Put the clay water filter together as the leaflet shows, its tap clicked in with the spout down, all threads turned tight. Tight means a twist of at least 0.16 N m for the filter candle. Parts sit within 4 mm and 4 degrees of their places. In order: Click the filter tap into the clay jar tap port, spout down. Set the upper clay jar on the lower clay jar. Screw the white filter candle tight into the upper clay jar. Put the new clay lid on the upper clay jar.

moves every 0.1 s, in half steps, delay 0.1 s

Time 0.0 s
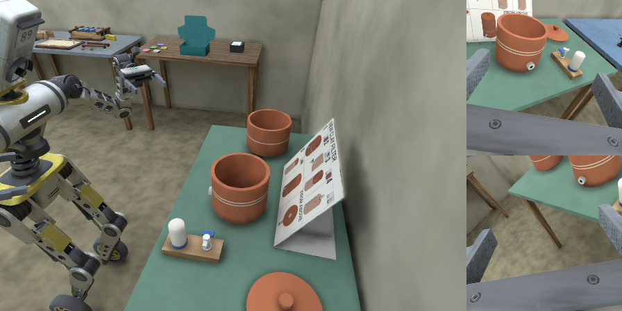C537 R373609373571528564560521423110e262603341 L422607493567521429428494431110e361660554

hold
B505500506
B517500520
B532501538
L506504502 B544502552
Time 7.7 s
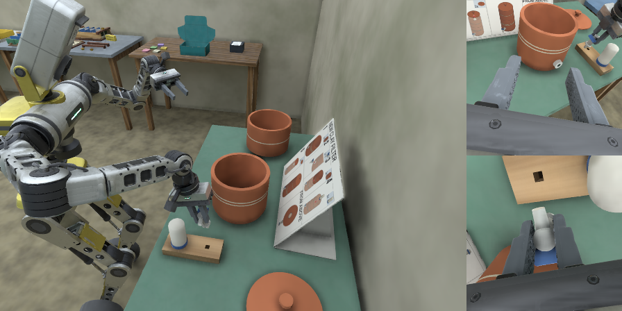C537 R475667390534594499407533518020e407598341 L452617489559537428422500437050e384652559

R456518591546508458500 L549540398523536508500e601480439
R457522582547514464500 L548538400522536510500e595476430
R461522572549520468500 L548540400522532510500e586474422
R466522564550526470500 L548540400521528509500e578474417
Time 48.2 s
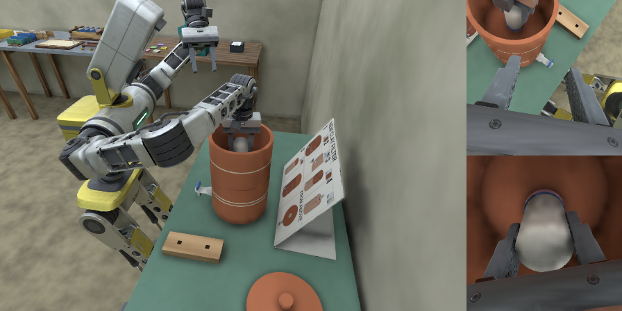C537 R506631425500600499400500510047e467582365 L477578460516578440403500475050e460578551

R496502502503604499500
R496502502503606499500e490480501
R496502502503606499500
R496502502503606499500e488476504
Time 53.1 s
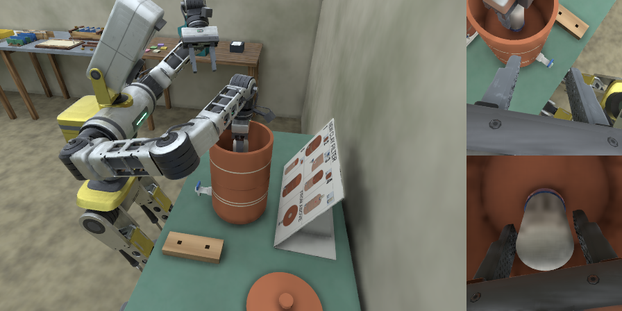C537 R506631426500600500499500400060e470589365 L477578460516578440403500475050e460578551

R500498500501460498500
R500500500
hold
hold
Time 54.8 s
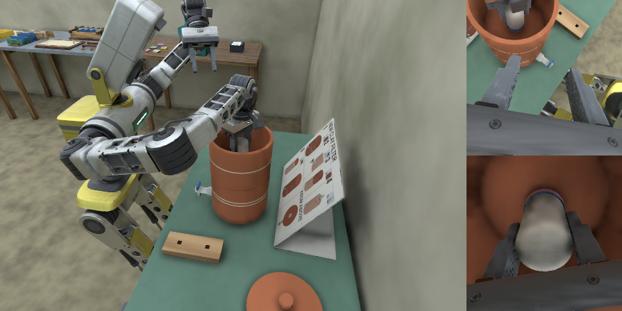C537 R506631425501600500418500443047e468584365 L477578460516578440403500474050e460578551

R497502501502606501500e493484500
R497502501502604501500
R497502501502604501500e491482499
R497502501503606499500
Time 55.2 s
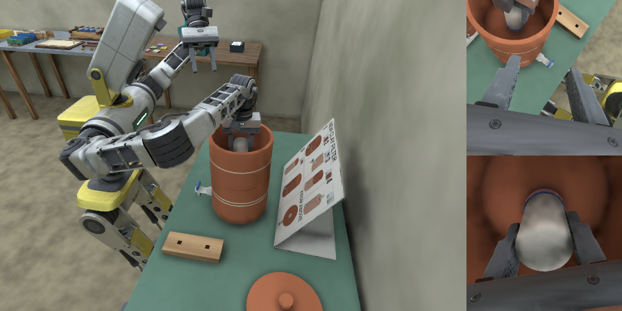C537 R506631425500600499402501519047e466580365 L477578460516578440403500475050e460578551

R496502502503606499500
R496502502503604499500e490480501
R496502502503604499500
R496502502503606499500e489478502
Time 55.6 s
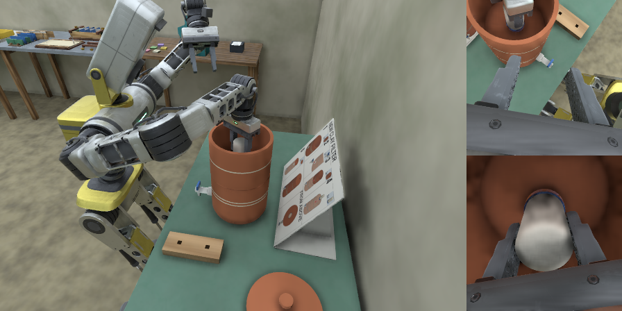C537 R506631425500600499445501584047e465576366 L477578460516578440403500475050e460578551

R496502502503606499500
R496502502503604499500e487478506
R496502502503604499500
R498502503503604499500
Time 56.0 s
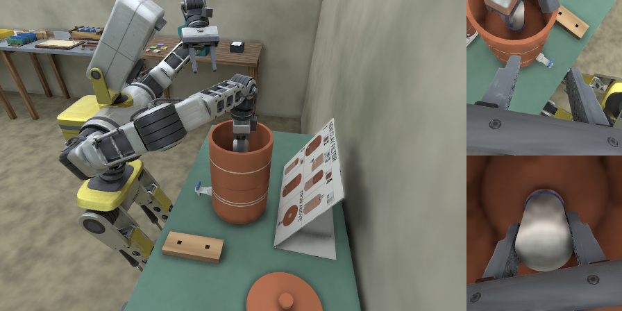C537 R506632425500600499522501598047e462572368 L477578460516578440403500474050e460578551

R498502503501604498500e486474510
R498502503501606498500
R498502503501606498500
R498502503501604498500e485474516
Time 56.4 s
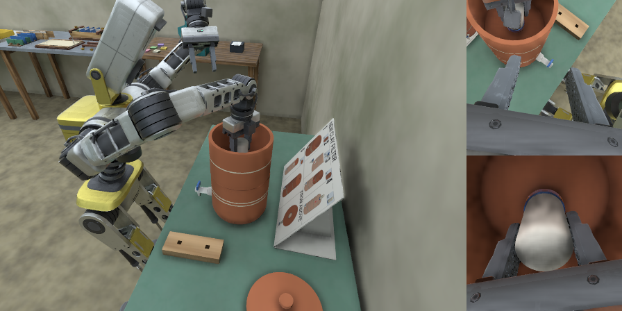C537 R506632425500600500580501560047e460568370 L477578460516578440403500475050e460578551

R498502503501604498500
R498502503501582498500
R498502503501538498500
hold
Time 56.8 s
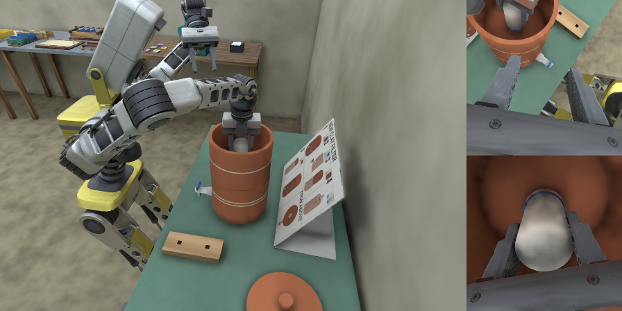C537 R506632426500600500599500489047e458563374 L477578460516578440403500475050e460578551

R498502503501500498500
hold
hold
R500500500500500500500
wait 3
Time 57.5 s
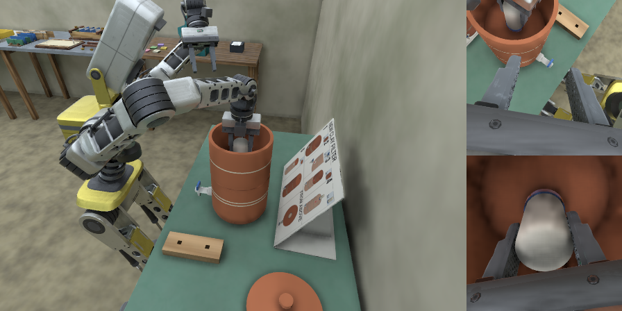C537 R506632426500600500599500487047e458563374 L477578460516578440403500475050e460578551

R499500502500498500513
hold
R499500502
R499500502501500498500
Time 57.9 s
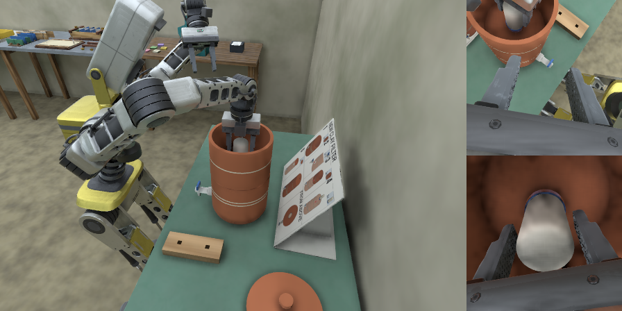C537 R506632426500600500599500488060e458563374 L477578460516578440403500475050e460578551

R499500502501484498500
R500498500500442500500
R501500498500408500500e513520487
R501500498500398500500
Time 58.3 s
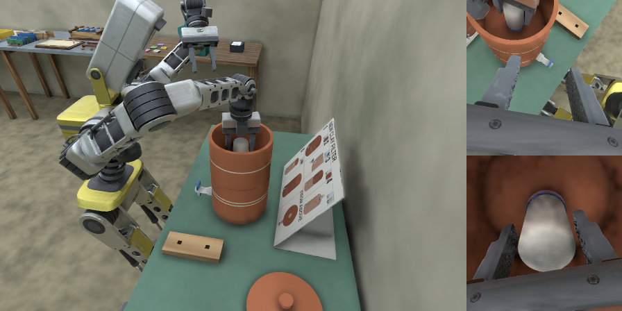C537 R506632426500600500598500517060e459565372 L477578460516578440403500475050e460578551

R498500499498396499500
R500500500501394498500e513524487
R500502500500394500500
R500500500500396500500
